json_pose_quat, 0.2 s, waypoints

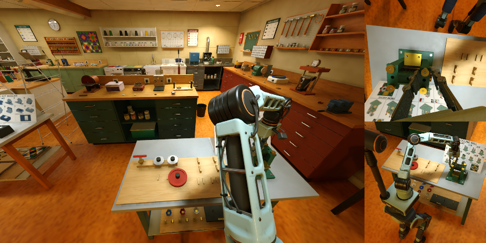R 515 -214 190, 0 0 -100, -50 87 0, 35. Base. Camera 9 143 678, 84 8 -54, 9 -100 0
{"arm": {"position": [0.515, -0.214, 0.190], "rotation": [0.001, -0.256, 0.967, 0.001], "gripper": 0.035}, "base": [0.000, 0.000, 0.000]}

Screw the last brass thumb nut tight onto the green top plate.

{"arm": {"position": [0.514, -0.214, 0.190], "rotation": [0.002, -0.611, 0.791, 0.000]}, "base": [-0.001, 0.000, 0.000]}
